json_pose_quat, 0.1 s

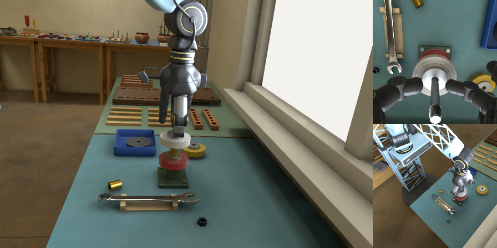R 701 0 147, -1 1 -100, -1 100 1, 34, tips 0 -30 158, 30 94 176, 0 27 161, -30 100 175. Camera 617 -749 441, 14 93 -34, 99 -12 8
{"arm": {"position": [0.701, 0.000, 0.147], "rotation": [0.004, 0.004, -1.000, -0.003], "gripper": 0.034, "thumb": [0.000, -0.030, 0.158], "index": [0.030, 0.094, 0.176], "middle": [0.000, 0.027, 0.161], "ring": [-0.030, 0.100, 0.175]}}

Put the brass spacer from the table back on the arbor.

{"arm": {"position": [0.701, 0.000, 0.191], "rotation": [0.002, 0.004, -1.000, -0.002], "gripper": 0.043, "thumb": [0.000, -0.036, 0.157], "index": [0.030, 0.109, 0.168], "middle": [0.000, 0.033, 0.160], "ring": [-0.030, 0.113, 0.167]}}
